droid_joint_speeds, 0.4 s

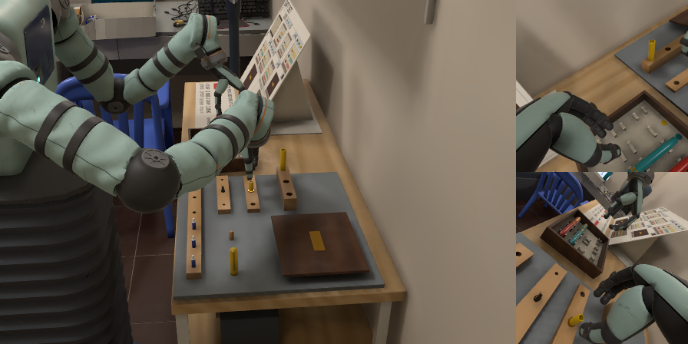R joints 59 37 -58 92 98 -61 -9, 477 -9 77, 2 8 -100, 18 98 8, 35, tips 13 15 104, 20 64 106, 6 63 106. L joints 22 21 4 117 86 -134 77, 437 221 103, -25 -33 -91, -97 3 26, 18, tips 12 -24 105, 20 -54 106, 6 -54 105. Torso joints 285. Base. Camera 392 -1082 661, 8 87 -48, 100 -9 0

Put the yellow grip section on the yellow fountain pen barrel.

[-0.05, -0.04, -0.01, -0.06, -0.04, 0.05, -0.07, 0.56, 0.000, 0.000, 0.000, 0.000, 0.000, 0.000, 0.000, 0.000, 0.000, 0.39, -0.32, 0.25, -0.86, -0.11, 0.95, -1.10, 0.78, 0.000, 0.000, 0.000, 0.000, 0.000, 0.000, 0.000, 0.000, 0.000, 0.001, 0.000, 0.000, 0.000]
